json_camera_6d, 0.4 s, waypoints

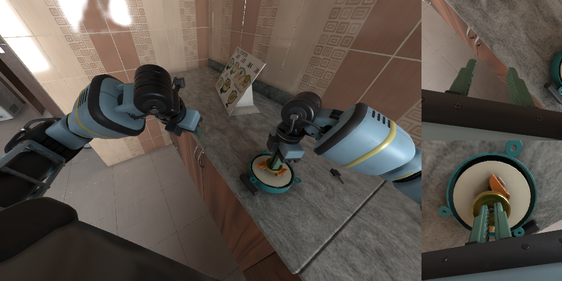R 216 79 477, 0 73 68, 4 68 -73, 9. L -63 -30 463, 23 31 92, 91 28 -31, 49. Base. Head 17 43. Camera 446, 0 -73 -68
{"right": {"position": [0.216, 0.079, 0.477], "rotation": [0.999, -0.026, 0.026, 0.036, 0.679, -0.733], "gripper": 0.009}, "left": {"position": [-0.063, -0.030, 0.463], "rotation": [0.356, -0.909, 0.217, 0.907, 0.280, -0.315], "gripper": 0.049}, "base": [0.000, 0.000, 0.000], "head": [0.302, 0.749]}

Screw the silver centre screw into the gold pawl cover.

{"right": {"position": [0.216, 0.080, 0.479], "rotation": [0.905, 0.289, -0.313, -0.426, 0.613, -0.666], "gripper": 0.000}, "left": {"position": [-0.062, -0.030, 0.463], "rotation": [0.356, -0.909, 0.217, 0.907, 0.280, -0.315], "gripper": 0.049}, "base": [0.000, 0.000, 0.000], "head": [0.304, 0.751]}
